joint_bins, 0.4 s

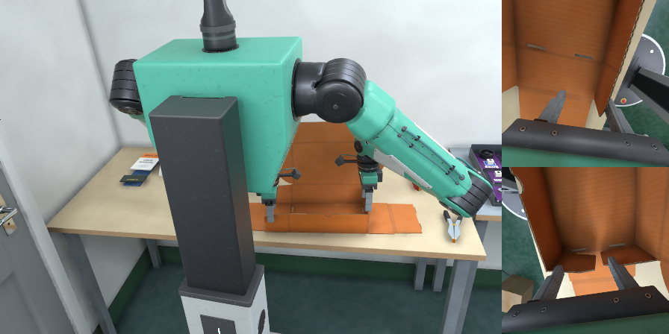R joints 10 48 -38 111 45 -91 -59, 411 -311 91, -7 -2 -100, 98 17 -7, 76. L joints 50 19 -103 108 45 -81 18, 325 -1 67, 0 1 -100, -99 -17 -1, 66. Torso joints 824. Base. Camera -790 -344 925, 82 29 -50, 29 -95 -9

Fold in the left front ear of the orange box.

128 128 128 128 128 128 128 177 135 124 136 108 141 134 110 152 128 128 128 128
